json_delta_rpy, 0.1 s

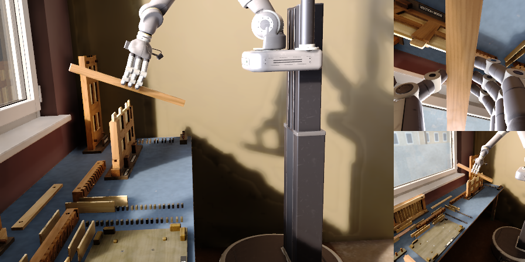R 653 50 405, 38 3 -93, -29 95 -8, 44, tips 0 -35 175, 30 33 178, 0 33 178, -30 33 178. Base. Camera 423 1704 529, -2 -98 -21, -100 3 -4

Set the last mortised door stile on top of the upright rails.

{"arm": {"position": {"x": 3.9, "y": -6.9, "z": 7.4}, "rotation": {"roll": 1.7, "pitch": -1.3, "yaw": -3.5}, "grip": 0.19}}
